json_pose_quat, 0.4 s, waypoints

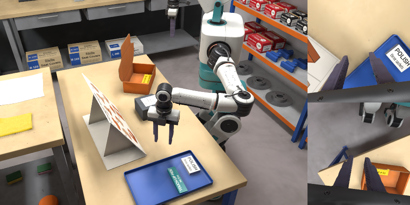R 321 -192 1072, 0 0 -100, 0 100 0, 28. L 263 554 894, 1 -1 -100, -100 6 -1, 53. Base. Camera 132 1460 1790, 15 -79 -60, -98 -18 -1
{"right": {"position": [0.321, -0.192, 1.072], "rotation": [0.001, -0.001, -1.000, -0.002], "gripper": 0.028}, "left": {"position": [0.263, 0.554, 0.894], "rotation": [0.000, 0.685, -0.729, 0.005], "gripper": 0.053}, "base": [0.000, 0.000, 0.000]}

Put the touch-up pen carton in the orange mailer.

{"right": {"rotation": [0.001, -0.001, -1.000, -0.001]}, "left": {"position": [0.200, 0.659, 0.881], "rotation": [-0.003, 0.824, -0.567, 0.001]}}
